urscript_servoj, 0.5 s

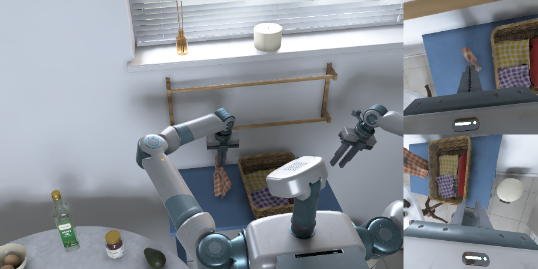R joints 121 65 -111 112 114 -71 45, 557 -306 220, 14 37 -92, -1 -93 -37, 29. L joints 106 27 -104 89 94 -81 61, 701 140 160, 18 4 -98, 0 -100 -4, 3. Torso joints 605. Base. Camera -752 311 1364, 81 -5 -58, -10 -99 -5
servoj([2.1186, 1.1341, -1.9422, 1.9532, 1.9938, -1.2358, 0.7889]) # right
rq_move(197) # right
servoj([1.8512, 0.4709, -1.8088, 1.5543, 1.6447, -1.4101, 1.0630]) # left
rq_move(249) # left
set_torso([0.605])
set_base([0.000, 0.000, 0.0000])

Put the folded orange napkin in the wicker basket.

servoj([2.1196, 1.1336, -1.9417, 1.9528, 1.9946, -1.2369, 0.7892]) # right
servoj([1.8556, 0.3318, -1.8664, 1.5158, 1.5202, -1.3830, 1.2583]) # left
rq_move(253) # left
set_base([0.000, 0.000, -0.0003])
